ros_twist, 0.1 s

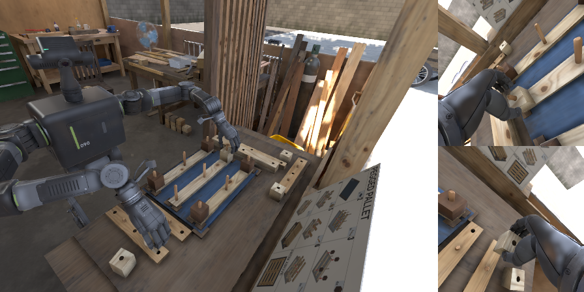R 592 -82 134, 0 0 -100, 100 9 0, 45, tips 14 17 124, 21 77 125, 4 77 125, -13 77 121, -28 73 109. L 477 438 116, 1 10 -99, -100 5 -1, 55, tips 15 -12 125, 21 -83 125, 4 -82 125, -13 -81 121, -28 -81 110. Base. Camera 944 -272 726, -48 66 -58, 78 62 5

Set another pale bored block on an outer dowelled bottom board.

right_twist: {linear: {x: -0.108, y: 0.185, z: 0.090}, angular: {x: 0.01, y: 0.01, z: 0.26}}
right_gripper: {position: 0.030}
right_thumb: {thumb_x: 0.000, thumb_y: 0.000, thumb_z: 0.000}
right_index: {index_x: 0.000, index_y: 0.000, index_z: 0.000}
right_middle: {middle_x: 0.000, middle_y: 0.000, middle_z: 0.000}
right_ring: {ring_x: 0.000, ring_y: 0.000, ring_z: 0.000}
right_little: {little_x: 0.000, little_y: 0.000, little_z: 0.000}
left_twist: {linear: {x: 0.073, y: 0.146, z: 0.051}, angular: {x: -0.09, y: 0.02, z: 0.33}}
left_gripper: {position: 0.062}
left_thumb: {thumb_x: 0.000, thumb_y: 0.000, thumb_z: 0.000}
left_index: {index_x: 0.000, index_y: 0.000, index_z: 0.000}
left_middle: {middle_x: 0.000, middle_y: 0.000, middle_z: 0.000}
left_ring: {ring_x: 0.000, ring_y: 0.000, ring_z: 0.000}
left_little: {little_x: 0.000, little_y: 0.000, little_z: 0.000}
cmd_vel: {linear: {x: 0.000, y: 0.000}, angular: {z: 0.00}}
